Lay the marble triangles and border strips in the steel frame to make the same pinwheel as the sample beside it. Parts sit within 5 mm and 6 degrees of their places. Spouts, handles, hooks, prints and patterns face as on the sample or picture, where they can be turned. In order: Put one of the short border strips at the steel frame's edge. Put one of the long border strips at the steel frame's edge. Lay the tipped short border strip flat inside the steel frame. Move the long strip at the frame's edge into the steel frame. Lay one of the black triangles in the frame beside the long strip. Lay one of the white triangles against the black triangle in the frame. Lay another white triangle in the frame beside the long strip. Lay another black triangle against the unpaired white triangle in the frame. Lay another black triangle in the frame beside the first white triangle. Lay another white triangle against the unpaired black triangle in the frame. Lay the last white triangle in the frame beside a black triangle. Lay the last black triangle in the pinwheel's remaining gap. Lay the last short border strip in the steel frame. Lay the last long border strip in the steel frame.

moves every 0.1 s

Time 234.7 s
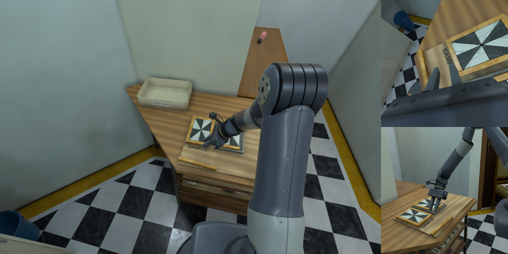C549 R512667368444582513530505595026e543548315

R470506463501498496500
R475506470502498496500
R483506479502499496500
R491507487502500497500
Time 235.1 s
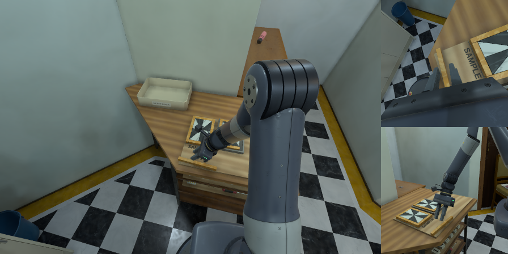C549 R501670355449585514528501596026e535544310

R497504494501500498500
hold
hold
hold
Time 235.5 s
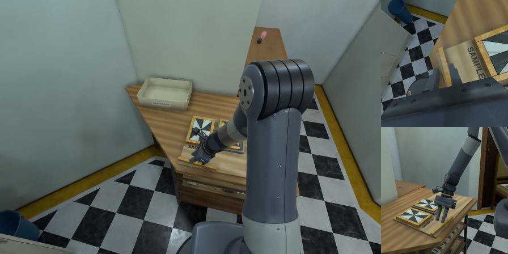C549 R500671354451586515528499596026e533544310

hold
R500507499
R500514499501500500500
R501514500
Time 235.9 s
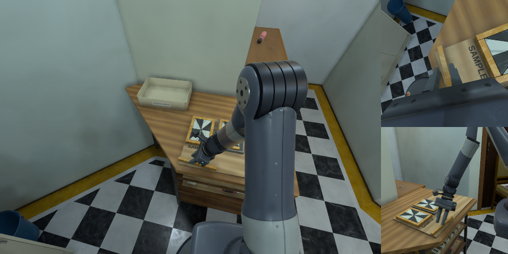C549 R500674354451586515528499596026e533546313

R501511500
R501507499
R500503499
hold
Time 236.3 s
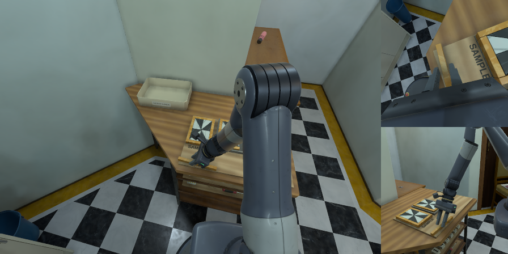C549 R500678354451586516528498596026e533548315

hold
R501499499500500500481
hold
hold
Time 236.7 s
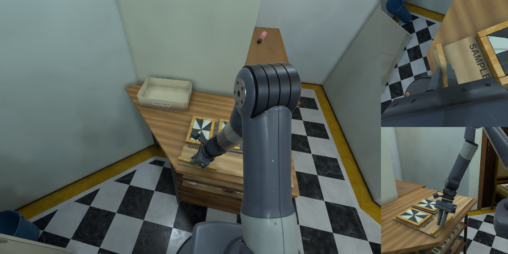C549 R500678354451586516528499596014e533548315

hold
hold
hold
R501493500
R501486500500501501500
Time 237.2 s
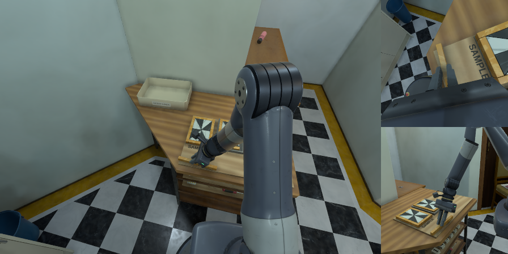C549 R500676354451586516528499596014e533548314

R502479501503504501500
R505476504505507501500
R510479507506511501500
R515484511505514500500
